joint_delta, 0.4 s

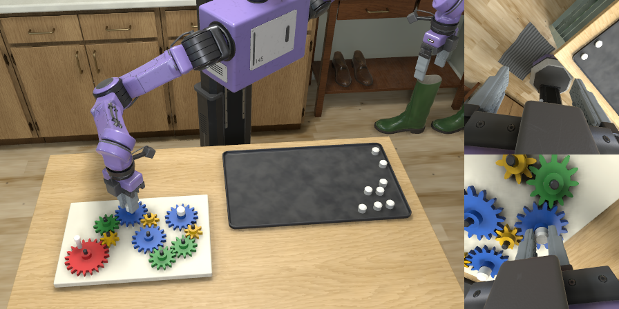R joints 130 123 69 100 -58 -135 103, 264 -653 931, 0 0 -100, -96 -27 0, 21. L joints 147 20 30 78 -3 -96 53, 556 211 1125, 0 0 -100, 0 -100 0, 94. Torso joints 731. Base. Camera 1094 -1007 1912, -55 48 -68, 66 75 -1

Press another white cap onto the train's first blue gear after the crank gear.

R496494501495508497504513 L500500500500500501500500 B500500500
